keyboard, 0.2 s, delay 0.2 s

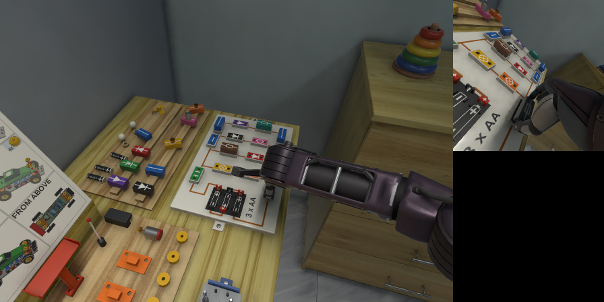R 116 525 422, 1 100 1, 27 -1 96, 27, tips 12 11 104, 12 65 105, 6 38 53, -9 35 47, -18 35 43. Base. Camera 568, 1 70 72, 100 -2 0

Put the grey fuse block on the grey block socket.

> x2 thumb -1 -13 2 index -1 13 2
